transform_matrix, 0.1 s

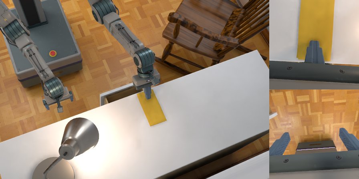R 692 -22 660, 0 0 -100, 0 -100 0, 110. L 878 352 859, 48 -1 -88, -2 -100 0, 0. Camera 1299 -22 2216, -32 22 -92, 39 92 9
right matrix: 1.000 -0.002 -0.002 0.692 -0.002 -1.000 -0.002 -0.022 -0.002 0.002 -1.000 0.660; gripper: 0.110
left matrix: 0.876 -0.020 0.482 0.878 -0.017 -1.000 -0.010 0.352 0.482 0.000 -0.876 0.859; gripper: 0.000

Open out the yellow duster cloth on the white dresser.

right matrix: 1.000 -0.002 -0.001 0.692 -0.002 -1.000 -0.001 -0.022 -0.001 0.001 -1.000 0.660
left matrix: 0.873 -0.011 0.488 0.894 -0.017 -1.000 0.007 0.362 0.487 -0.015 -0.873 0.871; gripper: 0.030
